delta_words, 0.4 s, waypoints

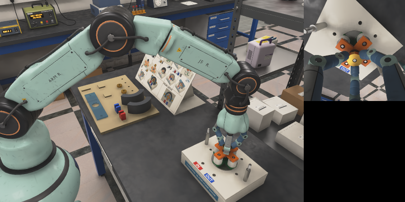R 229 559 530, 0 100 -1, 61 0 -80, 22, tips 0 -19 146, 18 8 146, -15 10 146. Base. Camera 691, -2 58 82, 100 3 0

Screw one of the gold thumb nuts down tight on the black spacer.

R right 1 ccw 5 close 15t501517492i473494485m518484487 B499500500
